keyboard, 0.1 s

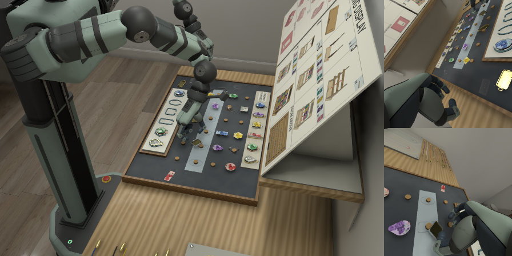R -15 755 836, 19 97 -15, -82 8 -57, 21, tips 14 16 90, 14 62 92, 5 37 62, -8 34 55. L 23 722 1235, 0 100 1, -80 0 61, 7, tips 15 -25 91, 15 -54 92, 5 -36 63, -8 -34 55. Base. Camera 805, -2 65 76, 100 3 0

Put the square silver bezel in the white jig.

-
